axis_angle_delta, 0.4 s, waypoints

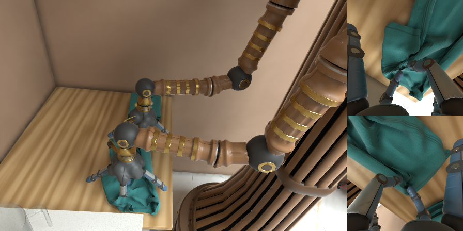R 559 -52 44, 2 4 -100, 20 -98 -3, 26, tips 0 -23 179, 144 0 160, 0 23 179, -146 0 158. L 557 210 42, 2 0 -100, 6 -100 0, 24, tips 0 22 179, 144 0 160, 0 -22 179, -146 0 157. Camera 410 694 827, 1 -77 -63, -99 -11 12

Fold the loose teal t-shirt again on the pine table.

right position: -0.9 -0.1 -0.8; rotation: 0.17 -0.98 -0.09 0.1; gripper: 2.5; thumb: 0.0 0.0 0.0; index: 0.3 0.0 -0.3; middle: 0.0 0.0 0.0; ring: 0.0 0.0 -0.1
left position: 0.3 -0.2 1.8; gripper: 2.4; index: 0.3 0.0 -0.3; middle: 0.0 0.0 0.0; ring: 0.0 0.0 0.1
